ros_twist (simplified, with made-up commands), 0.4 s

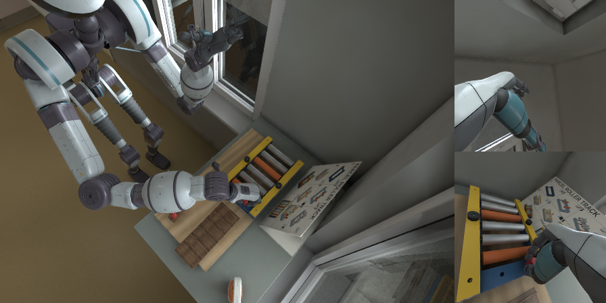R 878 -16 880, 1 0 -100, 73 68 1, 8, tips 22 42 152, 30 70 154, 5 71 154. L 584 126 1448, 18 -66 73, -78 -55 -30, 119, tips 21 14 152, 30 -130 154, 6 -130 154. Base. Camera 1028 -362 1937, -29 39 -87, 78 62 2

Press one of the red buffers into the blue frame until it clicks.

right_twist: {linear: {x: 0.000, y: -0.001, z: 0.007}, angular: {x: 0.00, y: 0.00, z: 0.00}}
right_gripper: {position: 0.000}
right_thumb: {thumb_x: -0.009, thumb_y: -0.088, thumb_z: 0.036}
right_index: {index_x: 0.003, index_y: 0.047, index_z: 0.022}
right_middle: {middle_x: -0.004, middle_y: 0.029, middle_z: 0.014}
left_twist: {linear: {x: 0.000, y: 0.000, z: 0.000}, angular: {x: 0.00, y: 0.00, z: 0.00}}
left_gripper: {position: 0.119}
left_thumb: {thumb_x: 0.000, thumb_y: 0.000, thumb_z: 0.000}
left_index: {index_x: 0.000, index_y: 0.000, index_z: 0.000}
left_middle: {middle_x: 0.000, middle_y: 0.000, middle_z: 0.000}
cmd_vel: {linear: {x: 0.000, y: 0.000}, angular: {z: 0.000}}
